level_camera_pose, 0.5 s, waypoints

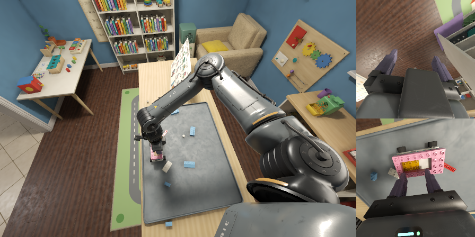R -109 716 259, 0 100 0, -17 0 99, 47. L -390 729 -542, 0 100 0, 58 0 82, 94. Base. Head -55 58. Camera 827, 0 85 53, 100 0 0
R473679315500600500483500599047 L403682114500600500558500582094 B500500500 E500500

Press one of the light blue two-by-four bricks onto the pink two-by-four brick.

R485680360500600500473500596047
